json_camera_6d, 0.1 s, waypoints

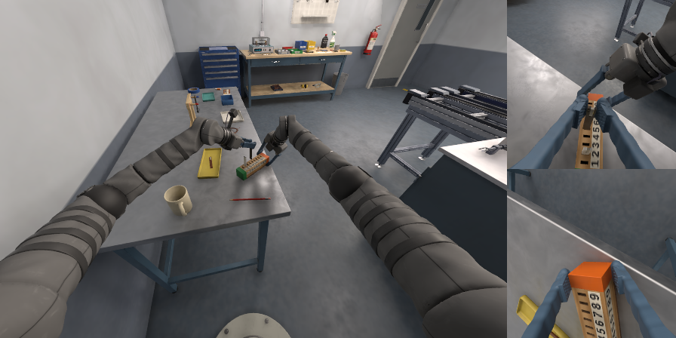R 57 -58 874, -31 44 84, 63 76 -16, 58. L -12 -113 758, 58 5 81, 68 52 -52, 12. Camera 583, 0 -73 -68
{"right": {"position": [0.057, -0.058, 0.874], "rotation": [0.713, -0.478, 0.513, 0.627, 0.761, -0.164], "gripper": 0.058}, "left": {"position": [-0.012, -0.113, 0.758], "rotation": [0.442, -0.855, -0.271, 0.680, 0.516, -0.520], "gripper": 0.012}}

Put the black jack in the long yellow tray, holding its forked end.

{"right": {"position": [0.057, -0.056, 0.877], "rotation": [0.714, -0.475, 0.514, 0.624, 0.765, -0.160], "gripper": 0.054}, "left": {"position": [-0.055, -0.111, 0.751], "rotation": [0.713, -0.620, -0.327, 0.426, 0.754, -0.500], "gripper": 0.000}}
